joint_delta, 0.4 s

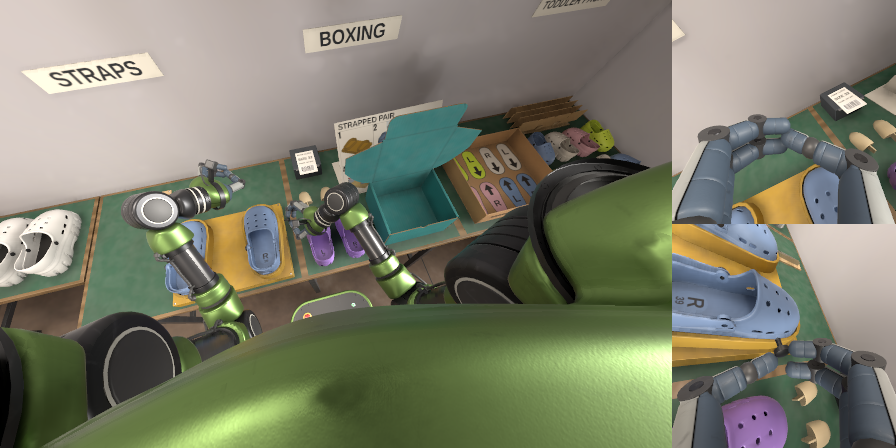R joints -21 -8 121 39 -102 13, 434 57 943, 51 68 -53, 80 -16 58, 8, tips 0 -14 129, 12 13 131, -12 8 130. L joints 12 0 139 50 -104 50, 539 186 1110, 88 -16 -44, -35 -85 -40, 0, tips 0 6 128, 12 -3 130, -12 -3 130. Torso joints 638. Base. Camera 89 -14 1620, 39 -10 -92, -25 -97 0

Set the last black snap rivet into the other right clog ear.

R508491363706535552498t500501499i500498499m500500500 Lt500500500i500500499m500500499 B500500500
